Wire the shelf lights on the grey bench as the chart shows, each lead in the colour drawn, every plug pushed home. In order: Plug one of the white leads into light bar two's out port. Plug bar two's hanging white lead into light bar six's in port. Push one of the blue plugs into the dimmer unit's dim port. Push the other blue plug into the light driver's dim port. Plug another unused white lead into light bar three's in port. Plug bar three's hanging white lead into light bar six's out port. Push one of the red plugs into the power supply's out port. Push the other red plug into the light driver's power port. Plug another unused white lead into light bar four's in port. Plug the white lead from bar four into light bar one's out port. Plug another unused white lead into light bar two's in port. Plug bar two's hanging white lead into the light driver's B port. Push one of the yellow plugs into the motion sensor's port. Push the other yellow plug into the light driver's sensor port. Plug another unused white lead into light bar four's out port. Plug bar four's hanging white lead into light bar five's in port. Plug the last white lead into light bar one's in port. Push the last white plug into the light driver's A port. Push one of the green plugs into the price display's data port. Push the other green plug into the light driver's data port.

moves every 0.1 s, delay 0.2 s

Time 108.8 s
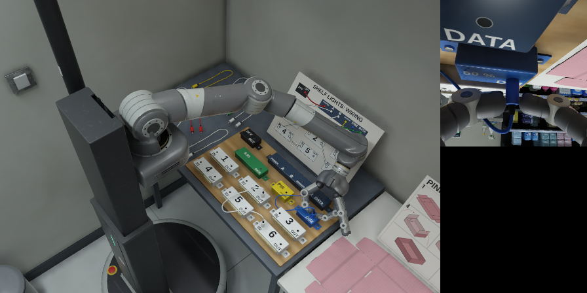C550 R581826443451566443576500435012t500480658i530625657m500515660r470624657e527743510

Rt500513494i500494505m500482489r500493506
Rt500517491i500491508m500476484r500493506
Ri500492507r500492506
Ri500492506r500492506
Rt500515492i500492506m500476485r500492506
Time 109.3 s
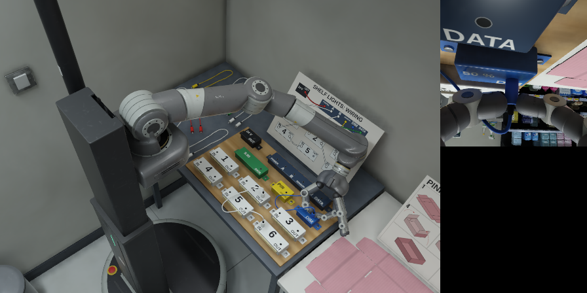C550 R581826443451566443576500435007t500482657i530618663m500512659r470618662e527743510

Ri500494504r500492505
Rt500516491m500476484r500492505
Rm500475484r500492505
R500502499r500492505
R499503499
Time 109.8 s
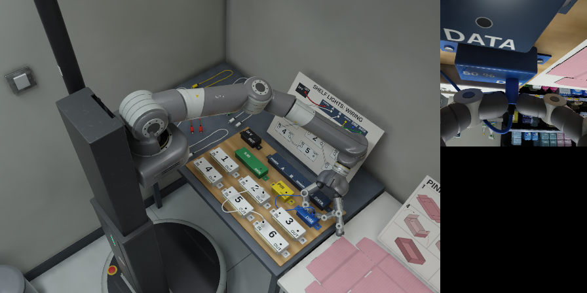C550 R581826443451566443576500435007t500482657i530605672m500512660r470606671e527743510

R499505499
R499506499
hold
hold
R500504500
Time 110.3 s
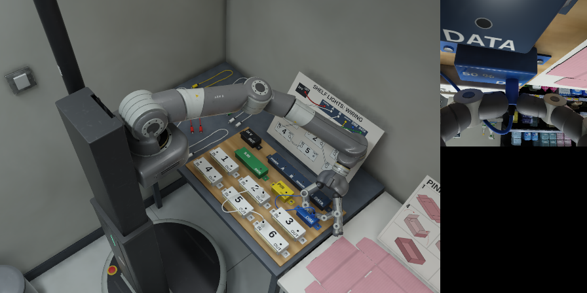C550 R581826443452566443576500436007t500482657i530604673m500512660r470600675e527743509

R500503500i500506496
Rt500511494i500510493m500482489r500506496
Rt500503498i500517488m500496496r500517489
Rt500497500i500514490m500506500r500519488
Rt500496500m500508500r500516489
Rt500496501i500505496m500508501r500511491
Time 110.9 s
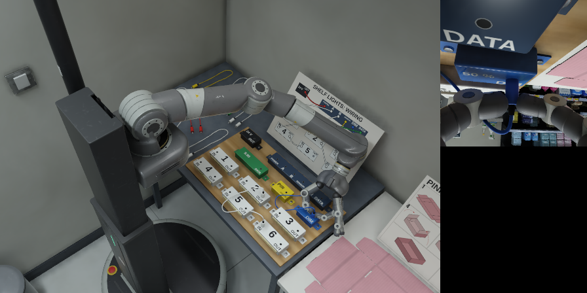C550 R581826443452566443576500435008t500482657i530613667m500513659r470610668e527743509

R500500499t500497501i500506494m500504501
Rm500501500
Rt500499500i500504496m500499500r500504496
Rt500501500i500503497r500504496
Rt500501500i500503497
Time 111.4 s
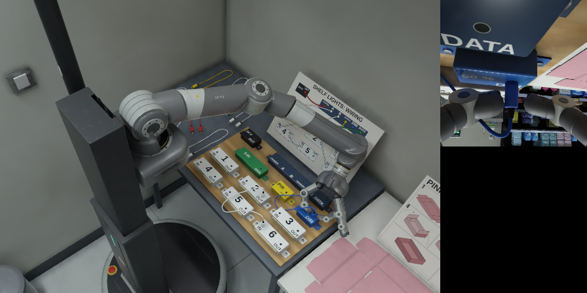C550 R581826443451566443576500435019t500478658i530620661m500520660r470622660e527743509

Rr500504496
Ri500503497
R500499501t500498500i500506494m500502500
R502491502
R504482505
R507474510
R511469514
R512467515
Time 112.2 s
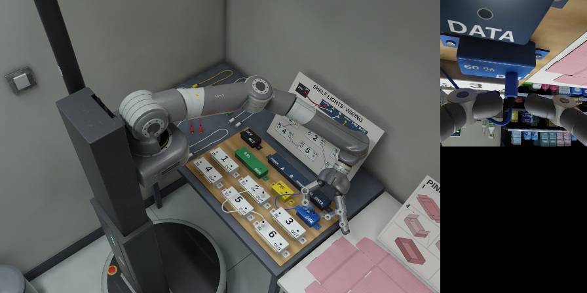C550 R582821444452566443576500435022t500477658i530619662m500521660r470622660e527739511

R512468514e501487499
R510475512e502493497
R507483508
R503491503
R501497501
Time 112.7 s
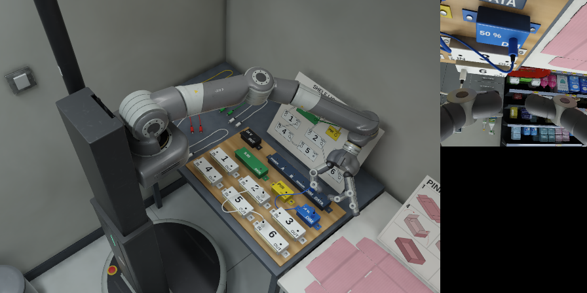C550 R588805452452566443577500436022t500476658i530619662m500522660r470622660e528733510

hold
hold
B496500499
B483500497
B468500495
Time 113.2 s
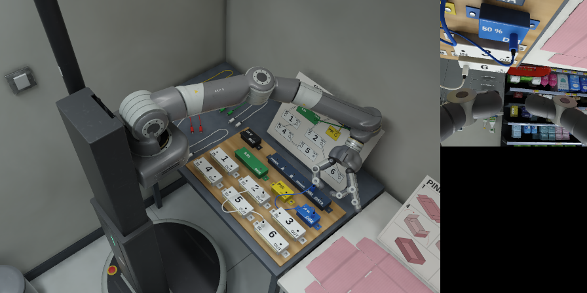C550 R589804452451566443576500435022t500476658i530619662m500522660r470622660e528732509

B458500493
B457500493
B465500494
B481500496
hold
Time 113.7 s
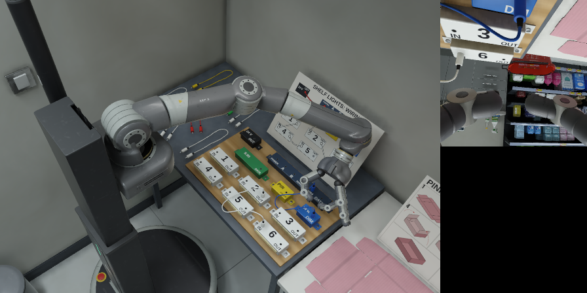C550 R574803437450566444575500434022t500476658i530619662m500522660r470622660e514732495

hold
hold
hold
hold
hold
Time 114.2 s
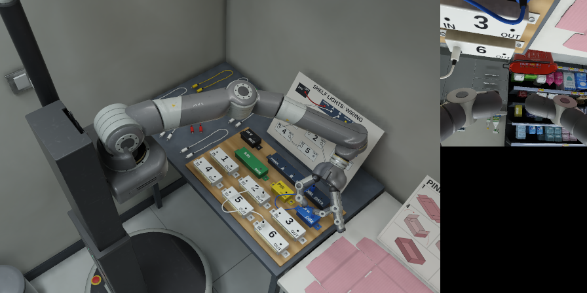C550 R572804434450566444575500434022t500476658i530619662m500522660r470622660e513732493

R500500505503498501500
R500501510506495502500
R501501515509492502500
R502502519511490503500
R501502522513489503500
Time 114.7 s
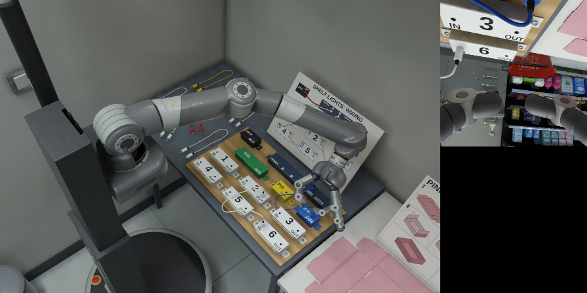C550 R572804437452569446578506438022t500476658i530619662m500522660r470622660e512729496

R501502523513488503500
R500501525513487503500
R498501526513487503500
R497501527513487503500
R496501528512487503500
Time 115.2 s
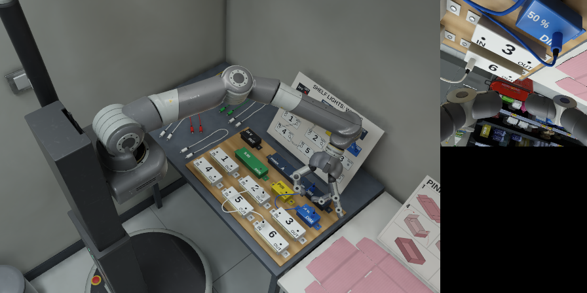C550 R573805451459578454589524461022t500476658i530619662m500522660r470622660e508720503

R495500530512487503500e489484514
R493500532512486503500e488484515
R491499533512486503500e489482513
R490499533511486503500
R489499533511486503500
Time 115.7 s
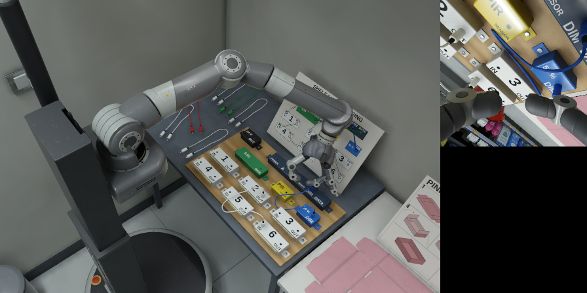C550 R570806468465586463593535493022t500476658i530619662m500522660r470622660e502710511

R487500534511486504500
R485499533510486504500
R483499533510486504500
R481499533510485504500e485485511
R480500532509485504500
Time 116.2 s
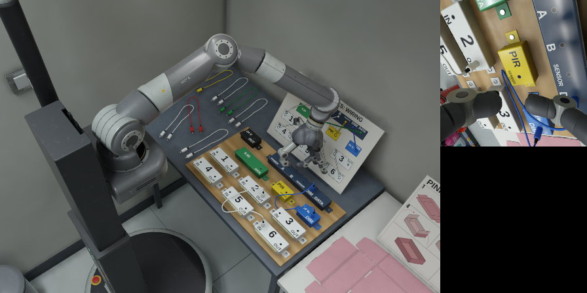C550 R563806487468591472588539527022t500476658i530619662m500522660r470622660e495699516

R478500532509485505500
R477500531509485505500
R475500528508485505500
R473499527508484505500
R471499526508484506500e485486506
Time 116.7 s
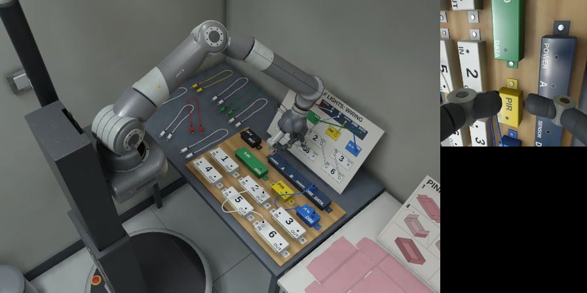C550 R551806505468592479572538558022t500476658i530619662m500522660r470622660e487691521

R470500524507484506500
R469500522507485506500
R468500521507485506500
R468500520507484506500
R468500520507484506500
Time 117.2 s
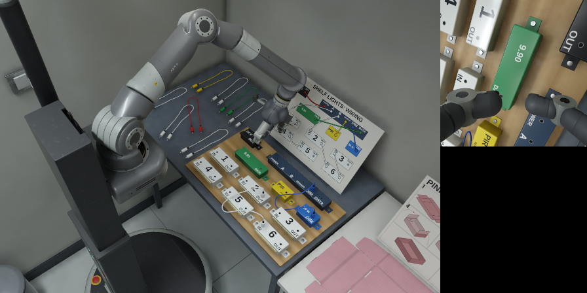C550 R534806518464592482546534582022t500476658i530619662m500522660r470622660e479682523

R467500519507484506500e487490503
R466501516507484506500
R465502514507484506500
R466503512506485506500
R466504510506484507500
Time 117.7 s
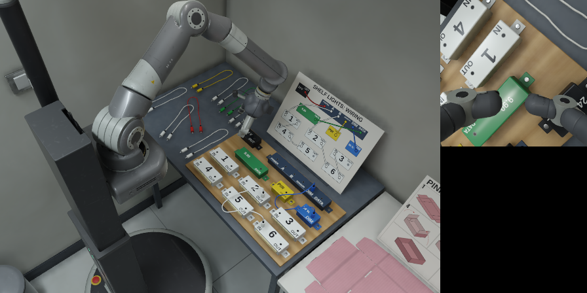C550 R515806529460590483514525596022t500476658i530619662m500522660r470622660e472676524

R465505508506484507500
R464506504505484507500e491496503
R464507502505484507500e491497503
R464508502505485507500e494498502
R464508501505485508500e495498502
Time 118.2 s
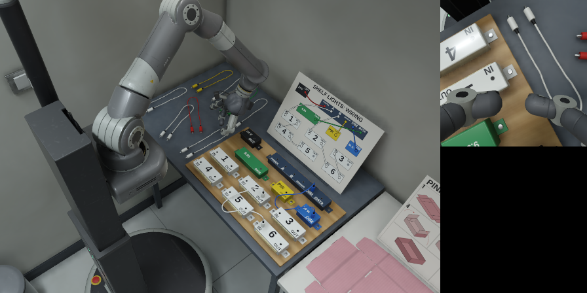C550 R495809533455587479480513597022t500476658i530619662m500522660r470622660e468673525

R464507500506484508500e496499502
R464508500506484508500
R463508500506485508500
R465510501506486508500
R471519501505488507500
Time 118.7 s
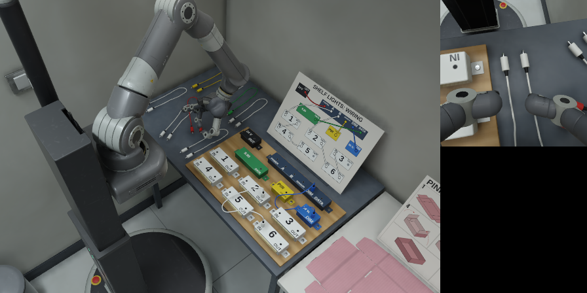C550 R475814534450582474451498587022t500476658i530619662m500522660r470622660e465672526

R479529500503491506500
R489530500502496503500e506524511
R497524500e504519508
R500512500e502509504
hold
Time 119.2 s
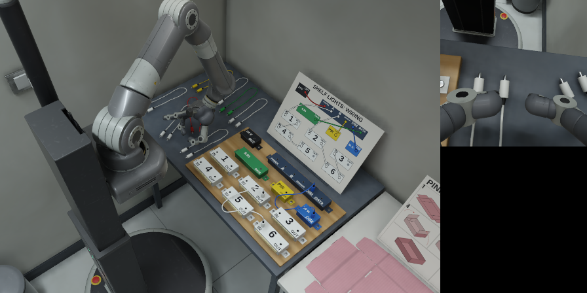C550 R463826534446579470438487577022t500476658i530619662m500522660r470622660e468682531

hold
hold
R505506502500501500500
R508514505500502500500
R507520504500502500500
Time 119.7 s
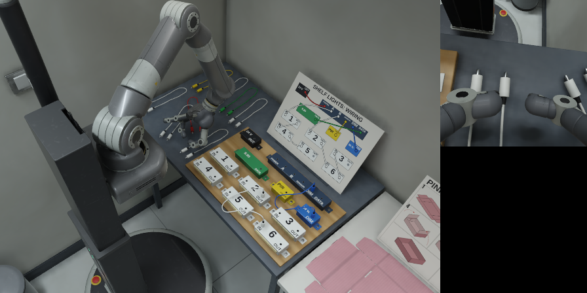C550 R463828534446579471438486577022t500476658i530619662m500522660r470622660e468684531

R503521502
R498516498
R495509495
R493504494
R492501493
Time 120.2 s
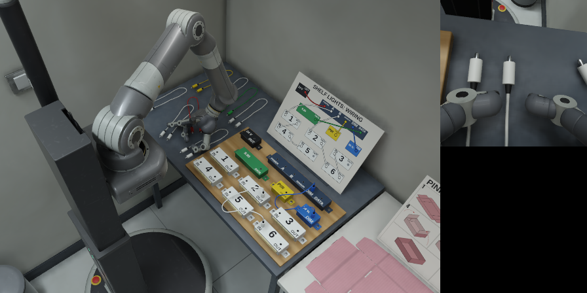C550 R465838535446579472440487578022t500476658i530619662m500522660r470622660e472692533

R492501494
R493502495
R497502498
hold
Rt500504501m500496500r500503497
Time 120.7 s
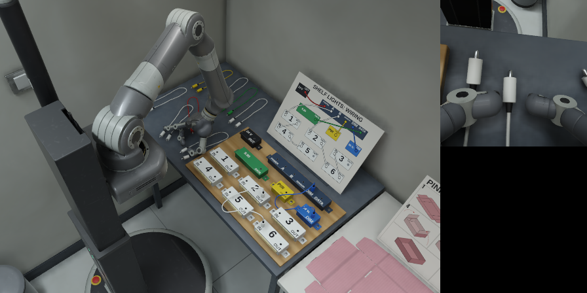C550 R461839532446579472439487578021t500477657i530619662m500522660r470622660e471691533

Rt500505501m500495500
Rm500495500
Rt500504500m500495500
Rt500503500m500495500
Rt500503500m500495500
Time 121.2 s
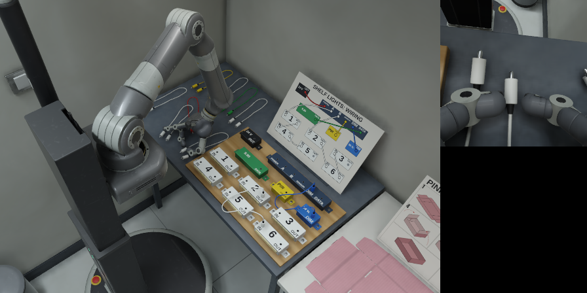C550 R461839532446579472440487579013t500481658i530619662m500517660r470622660e471691533

R499501500t500504500m500495500
Rt500501499m500496498
Rt500503498i500504497m500494497r500501499
Rt500504498i500502498m500492496r500499501
Rt500505498i500500499m500492496r500498501
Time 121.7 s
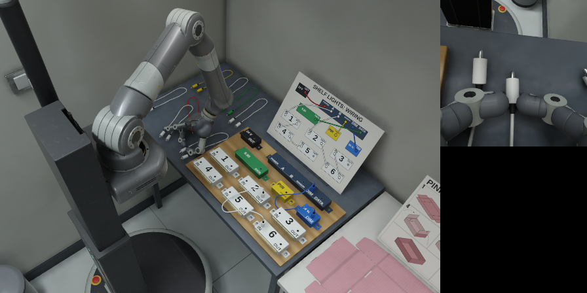C550 R461839532446579472440487579007t500483658i530619662m500513660r470622660e471691533

Rt500505497i500498501m500491495r500498502
Rt500506497i500494505r500498502
Ri500495504m500490495r500498501
Rt500507496i500493505m500489494r500498502
hold
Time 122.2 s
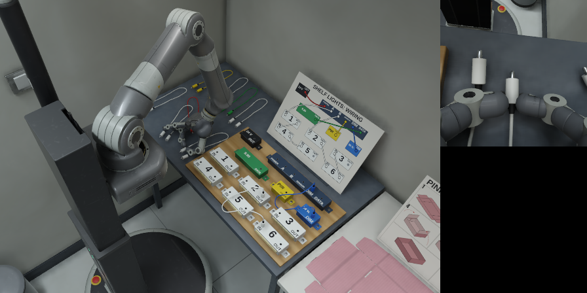C550 R461839532446579472440486579006t500483658i530617663m500512660r470620661e471691533

Rt500508496i500496503m500488493r500493505
Ri500497502m500487493r500495504
R500499500t500509495i500497502m500486492r500495504
R500495499i500497502m500485492r500493505
R500488499t500510494m500484491r500495504e494491499
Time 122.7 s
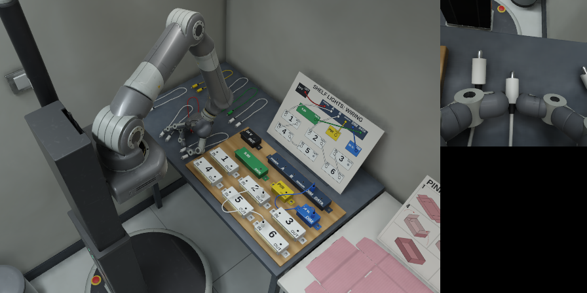C550 R461839532446579473440486578006t500483658i530610668m500512660r470619662e471691532

R500482500i500497502r500495503e492486498
R499480500t500510495i500495503m500485491r500494504e494483496
R500480500t500508496i500494504m500487493r500494504e495484495
R501486500i500494503r500492505e496489496
R500494500i500495503r500493504e498496499
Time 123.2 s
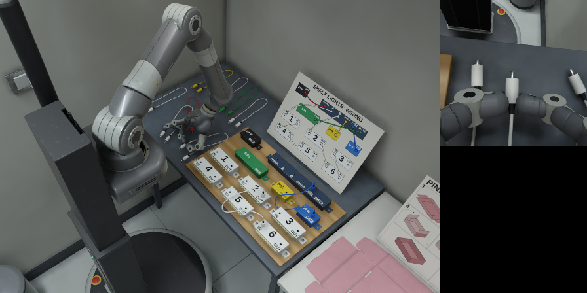C550 R461831532446580472440486579006t500483658i530605671m500512660r470610669e468683530

hold
Ri500496502r500496502
Ri500498501r500496502
R500497499r500496502
R500492499500501499500i500499500r500496502
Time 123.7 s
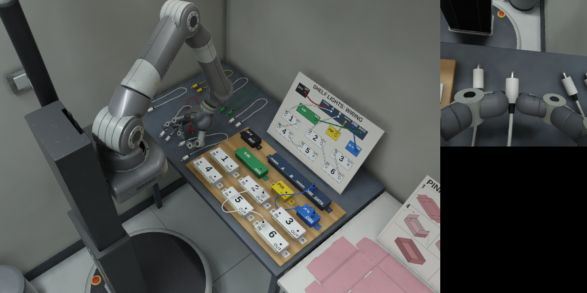C550 R461828532446579472440487579006t500483658i530598675m500512661r470601673e468682530

R501485498500502498500
R501480498500502498500
R502476497500502497500i500498501r500498501
R502474497500502497500
R502471497500502497500e485473487
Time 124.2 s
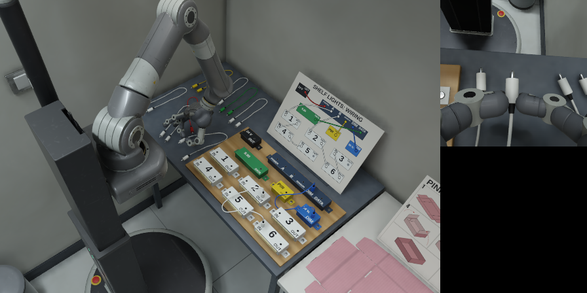C550 R461821531448581474441488580006t500483658i530597676m500512661r470597676e465672526

R502466497500503496500e481469484
R502459496500504495500t500509495m500486492e479464478
R503453495500504494500t500511494m500484490e477461472
R503450494500504494500t500512493m500481488e475461467
R503448494500504495500t500514492m500479487e475463463
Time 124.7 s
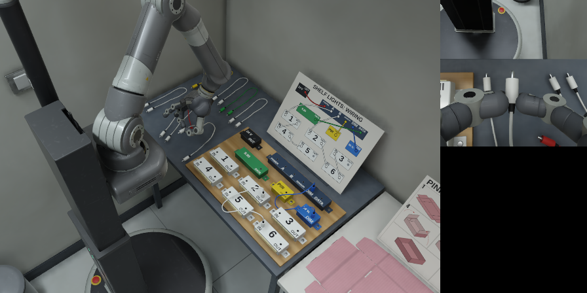C550 R463801529454586478446492584006t500483658i530595677m500512661r470596676e454653515

R504447495500505494500t500515491m500477485e475466459
R504447495500505494500t500516490m500475483e476469457
R503447494500505495500
R503447494500505495500t500516489
R504447495500505494500
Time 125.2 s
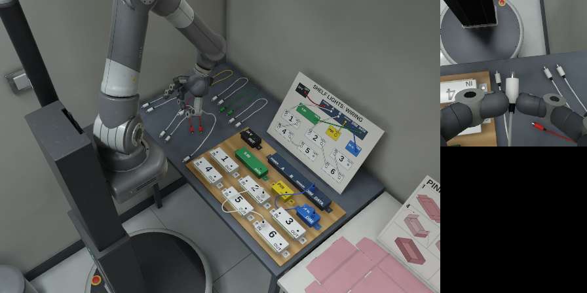C550 R465772527463591484453497588006t500483659i530595677m500512661r470596676e440634490

R505447494500505494500
R506448493500505495500
R509449491500505496500
R513451488500505498500
R516454485500505499500
